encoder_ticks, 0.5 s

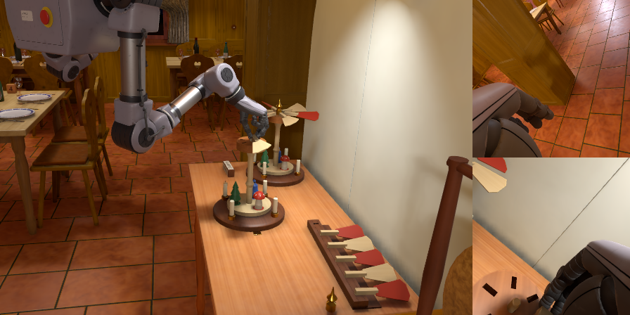R joints -8 -3 121 -27 -80 36, 407 -333 1124, 6 -4 -100, 76 -64 7, 7, tips 15 36 124, 21 58 125, 5 57 125, -12 43 55, -28 40 51. L joints 29 27 96 27 -88 3, 593 425 1247, 0 0 -100, -100 0 0, 96, tips 15 12 123, 26 -105 124, 5 -106 125, -16 -106 122, -40 -102 103. Torso joints 797. Base. Camera -685 -1027 1526, 77 54 -35, 58 -81 3
1958,2017,3425,1740,1140,2457,7,15,36,124,21,58,125,5,57,125,-12,43,55,-28,40,51,2381,2354,3142,2351,1050,2080,96,15,12,123,26,-105,124,5,-106,125,-16,-106,122,-40,-102,103,797,0,0,2048

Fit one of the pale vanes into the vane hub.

1935,2018,3392,1734,1193,2484,0,20,68,109,20,42,118,5,40,116,-12,43,55,-27,40,51,2380,2355,3143,2352,1049,2080,96,15,12,123,26,-105,124,5,-106,125,-16,-106,122,-40,-102,103,797,0,0,2048
